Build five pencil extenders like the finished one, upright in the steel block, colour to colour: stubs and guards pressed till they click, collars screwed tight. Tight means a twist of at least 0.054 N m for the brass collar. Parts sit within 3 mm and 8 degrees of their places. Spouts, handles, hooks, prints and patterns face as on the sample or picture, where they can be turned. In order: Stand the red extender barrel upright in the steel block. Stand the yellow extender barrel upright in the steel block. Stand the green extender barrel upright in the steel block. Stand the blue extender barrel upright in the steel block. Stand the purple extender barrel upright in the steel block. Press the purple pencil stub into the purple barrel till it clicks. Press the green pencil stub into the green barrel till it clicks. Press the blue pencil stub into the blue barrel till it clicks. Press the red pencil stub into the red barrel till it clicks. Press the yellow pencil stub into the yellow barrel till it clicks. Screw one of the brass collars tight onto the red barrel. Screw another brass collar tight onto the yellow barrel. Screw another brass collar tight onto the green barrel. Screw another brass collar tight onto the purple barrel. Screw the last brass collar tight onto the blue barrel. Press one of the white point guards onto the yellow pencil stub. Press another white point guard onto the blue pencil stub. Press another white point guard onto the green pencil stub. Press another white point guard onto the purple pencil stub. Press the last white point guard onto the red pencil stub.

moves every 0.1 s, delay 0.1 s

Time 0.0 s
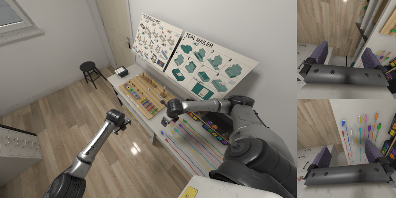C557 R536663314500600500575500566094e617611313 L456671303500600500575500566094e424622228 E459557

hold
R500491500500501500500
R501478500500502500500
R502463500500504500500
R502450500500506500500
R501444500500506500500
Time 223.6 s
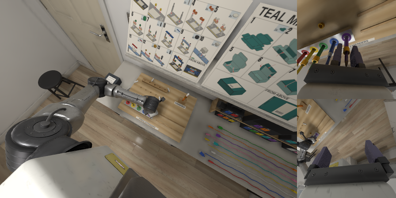C570 R589558213500600500550500413094e619550147 L505675289499600500557500418025e428628316 E537569

L500500500501441500500
L500500500501441500500
L500500500500441500500
L500500500500441500500e498520476
L500501500501441500500
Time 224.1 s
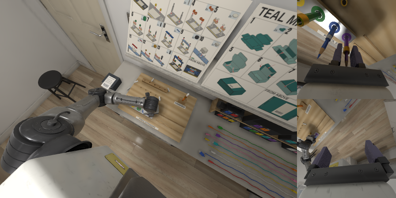C570 R589558213500600500550500413094e619550147 L505675290500600499599501515025e426639304 E537569

L501500500501441500500
L500500499500445500475
L500500500500465500500e501511481
L500500500501488500500
hold
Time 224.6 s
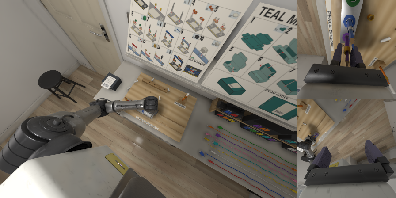C570 R589558213500600500550500413094e619550147 L505675290500600500552501585025e426649290 E537569

hold
hold
hold
hold
L500500500499525500500
L500500500499550500500
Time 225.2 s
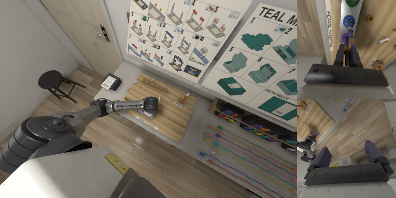C570 R589558213500600500550500413094e619550147 L505675289500600501556500583016e426649290 E537569

L500500500500558500500e498478533
L500500500500559500500
L500500500499559500500
L500500500499559500500
L500500500500559500500
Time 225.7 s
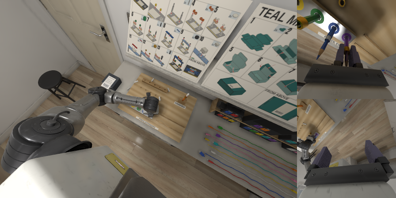C570 R589558213500600500550500413094e619550147 L505675289500600500599500487016e426638305 E537569

L500500500500559500500e505478523
L500500500500560500500
L500501500500559500500
L500500499500559500500
L500500500500559500500
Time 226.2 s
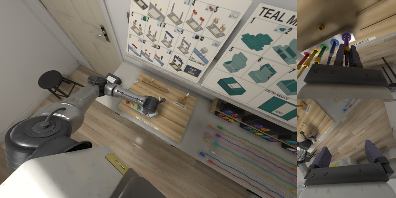C570 R589558213500600500550500413094e619550147 L505675290500600501532501405016e428627317 E537569

L500500500499559500500
L500500500500560501500e510479515
L500500499500560500500
L500500499500560500500
L500500500500559500500
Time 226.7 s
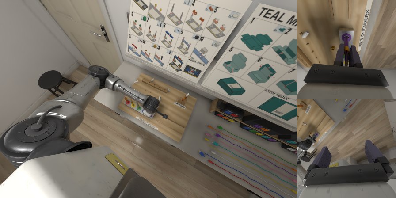C570 R589558213500600500550500413094e619550147 L505675290500600500428500430016e433617325 E537569

L500500500500559500500
L500500500500560501500
L500500499500559501500
L500500500500559500500e513479509
L500500500499559500500
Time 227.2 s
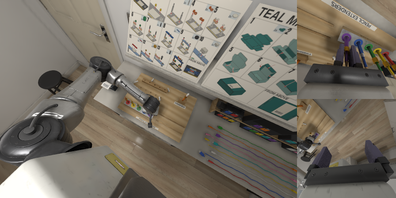C570 R589558213500600500550500413094e619550147 L505675289500600501406500534016e438607330 E537569

L500501500499560500500
L500501499500559500500
L500500499500559500500
L500500499500559500500
L500500500500559500500
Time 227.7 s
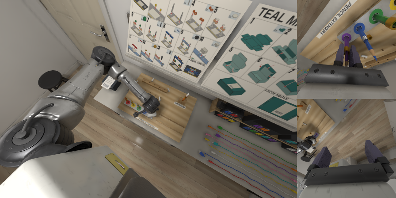C570 R589558213500600500550500413094e619550147 L505676290500600500490500600016e445596334 E537569

L500500500500556500510
L500500500500535500509
hold
hold
hold
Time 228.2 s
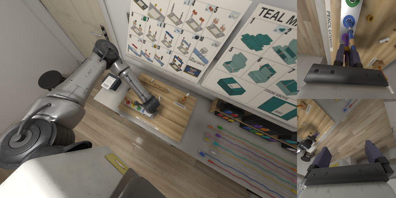C570 R589558213500600500550500413094e619550147 L505676290500600500552500585016e451588335 E537569

hold
hold
hold
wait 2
L500500500500475500500
L500500500500451500500
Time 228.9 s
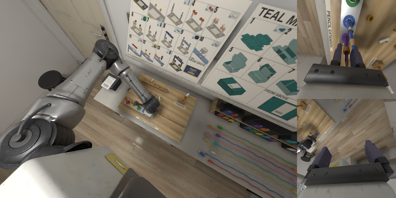C570 R589558213500600500550500413094e619550147 L505675290500600500548499588025e451589335 E537569

L499501500500442500500
L500501500500441500500
L500500500500440500500
L500500500500440500500
L500500500500440500500
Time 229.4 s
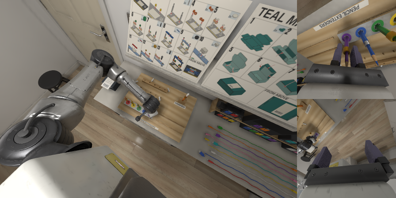C570 R589558213500600500550500413094e619550147 L505676289500600500444500583025e443599333 E537569

L500500500500440500500e490516494
L500500500500441500500
L500500500500441500500
L500501499500441500500
L500501500500441500500
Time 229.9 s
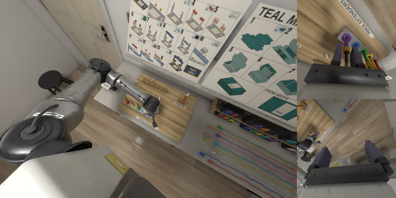C570 R589558213500600500550500413094e619550147 L505675289500600500401500485025e437609329 E537569

L500500500501441500500
L500500500501445500475
L500500499500466500500
L500500500500488500500
L500500501500498500500
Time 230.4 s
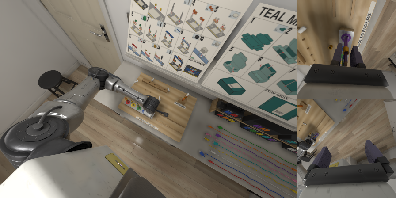C570 R589558213500600500550500413094e619550147 L505675289500600500447500415024e432618324 E537569

hold
hold
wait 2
L500500499500523500500
L500500499500546500500
L500500500499554500500e510480512
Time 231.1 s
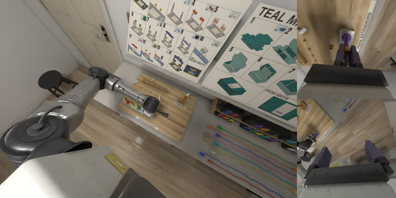C570 R589558213500600500550500413094e619550147 L505675290500600501437500423016e432617324 E537569

L500500500499554500500
L500500500500554500500
L500500499500554500500
L500500500500554500500
L500500500500554500500
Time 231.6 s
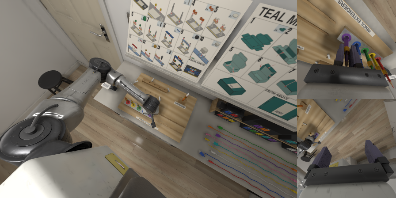C570 R589558213500600500550500413094e619550147 L505675290500600500401500513016e438607330 E537569

L500500500500554500500
L500500500500554500500
L500500500500554500500
L500500499500552500500
L500500500500541500500
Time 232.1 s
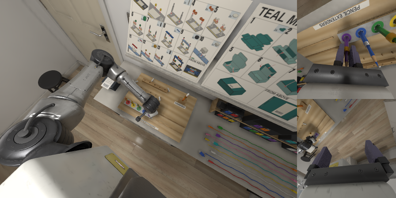C570 R589558213500600500550500413094e619550147 L505675290500600500460500592015e444598333 E537569

L500500500500528500500
L500500500500514500500
hold
L500500500500502500500
hold
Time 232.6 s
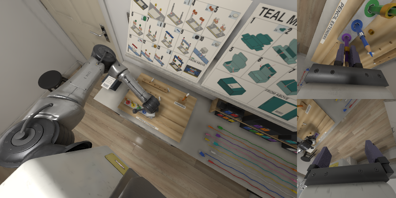C570 R589558213500600500550500413094e619550147 L505675290500600500503500600015e447594334 E537569

hold
L500500499500501500513
hold
hold
hold
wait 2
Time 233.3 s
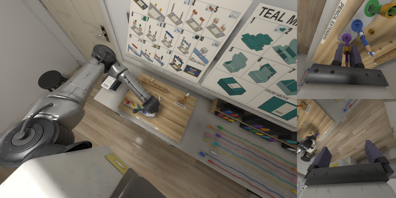C570 R589558213500600500550500413094e619550147 L505675289500600500504500600026e447594334 E537569

L500500501
hold
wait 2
L506495500
L513489499e513491501
L520482499
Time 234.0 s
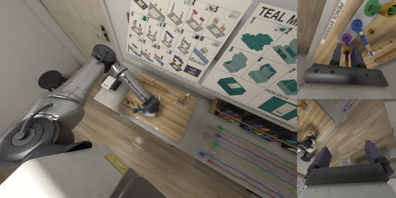C570 R589558213500600500550500413094e619550147 L506675289500600500504500600028e447594335 E537569

L522478501500497500500
L517481509500485500500
L508491519500472500503
L494506527500463500500
L483519529500460500500
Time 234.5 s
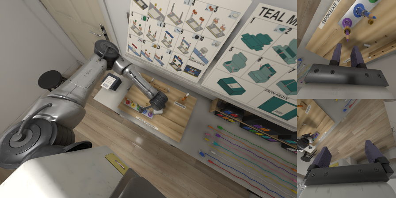C570 R589558213500600500550500413094e619550147 L515666293500600500483500598028e451589335 E537569

L478526529500459500500
L477528528500458500500
L478528525500460500500
L480528522501462500500
L484526517501468500500
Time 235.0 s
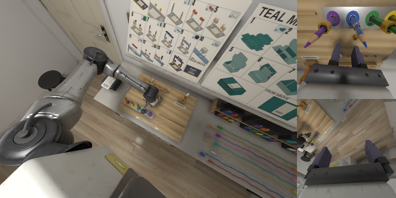C570 R589558213500600500550500413094e619550147 L504679309500600500419500558031e435598334 E537569

L489522511500476500500
L494520506500486500500
L498519502
L501511500
hold
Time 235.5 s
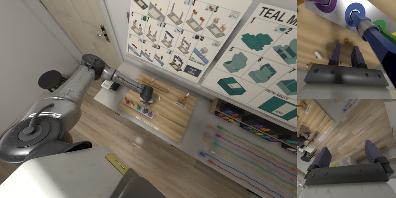C570 R589558213500600500550500413094e619550147 L498691314500600500403500523031e430605331 E537569

L500500500
hold
L500501499
L500505500
L500510501
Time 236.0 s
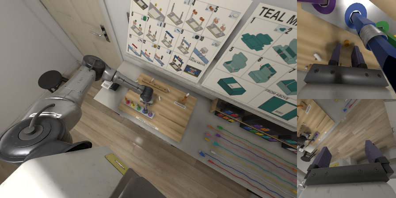C570 R589558213500600500550500413094e619550147 L499693314500600500403500524031e430605331 E537569

L500512500
L500512499
L500508500
hold
hold
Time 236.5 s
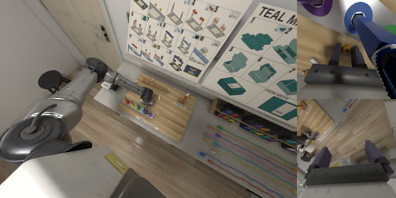C570 R589558213500600500550500413094e619550147 L499698314500600500403500524031e431608329 E537569

L500500500500500500468
hold
hold
hold
hold
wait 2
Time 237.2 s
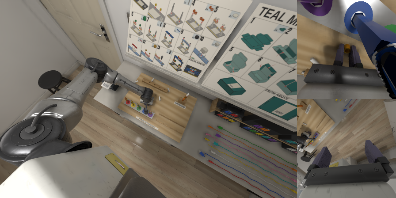C570 R589558213500600500550500413094e619550147 L499698314500600500403500524017e431608329 E537569

hold
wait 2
L500494500e500494503
L500488500500498500500
L500484501500490500500
L499482500500480500500
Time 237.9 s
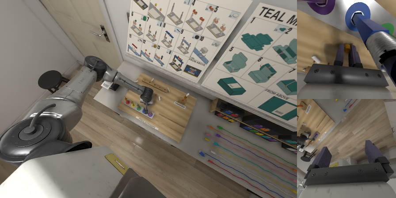C570 R589558213500600500550500413094e619550147 L499695314500600500402500521016e431606330 E537569

L499477498500469500500
L499472497500461500500
L498470495500457500500
L498470493500456500500
L497469491500455500500e490495500
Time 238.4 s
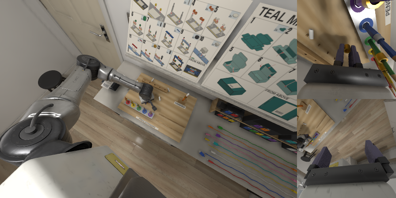C570 R589558213500600500550500413094e619550147 L498680313500600500410500456016e425604330 E537569

L497469490500455500500e491496500
L496470488500455500500e491497500
L495472485499454500500
L495473484499454500500
L494475483500455500500
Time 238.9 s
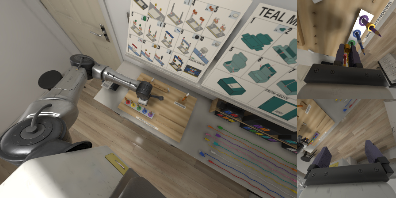C570 R589558213500600500550500413094e619550147 L496664306500600500475500403016e419603330 E537569

L493477480500456500500
L493481479500459500500
L494491483500467500500
L496500487499476500500
L498507493499487500500e500504498
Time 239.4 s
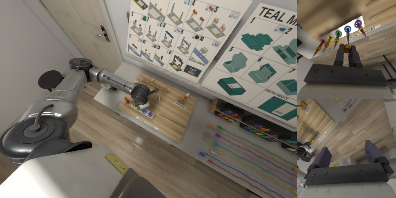C570 R589558213500600500550500413094e619550147 L492655296500600500545500411016e417606328 E537569

L499511498
L500509501
L500506500
hold
hold
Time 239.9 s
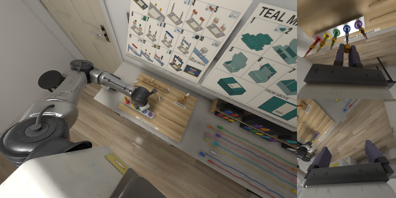C570 R589558213500600500550500413094e619550147 L492659295500600500552500414016e417608327 E537569

hold
L501502500
L501505499501500500500
L500512499502500498500
L499518499503500495500
L499521500504500493500
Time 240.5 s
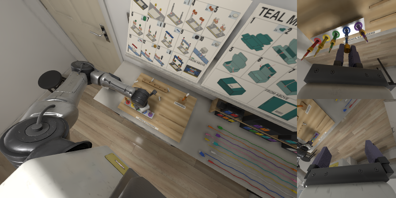C570 R589558213500600500550500413094e619550147 L492662295502600502552500414016e417609326 E537569

L499520500504500493500
L499516499503500495500
L499511499502500496500
L499505500
hold
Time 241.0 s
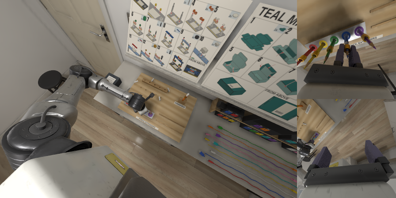C570 R589558213500600500550500413094e619550147 L492671294512599507552500414016e412613323 E537569

L500500500
hold
hold
L500501500
L500502500500501500500
L500504500
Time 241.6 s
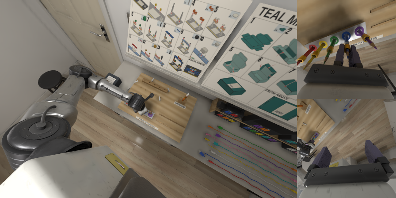C570 R589558213500600500550500413094e619550147 L492671295513599507552500414016e411613323 E537569

L501505501
L501505501498500504500
L501504501494500510500
L502503501494500511500
L501504500497500507500
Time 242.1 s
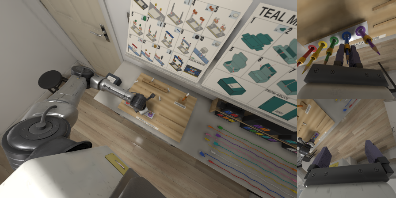C570 R589558213500600500550500413094e619550147 L492674295506600503551500414016e414614323 E537569

L500504499499500502500
hold
hold
hold
L499502501500523500500
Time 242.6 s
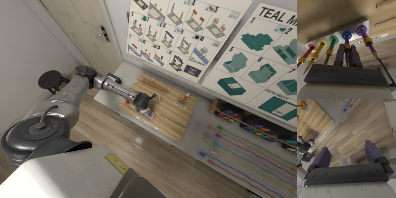C570 R589558213500600500550500413094e619550147 L492675295500600500551500414016e417615323 E537569

L499502503500546500500e505485510
L500502504500555500500
L500502504500556500500
L501502503500556500500
L502502503500556500500
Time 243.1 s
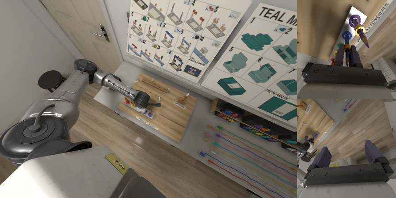C570 R589558213500600500550500413094e619550147 L492675296500600500468500405016e419608328 E537569

L502502503500557500500
L503502502500557500500e513484509
L504502501501556500500
L504502501500556500500
L504502500500556499500
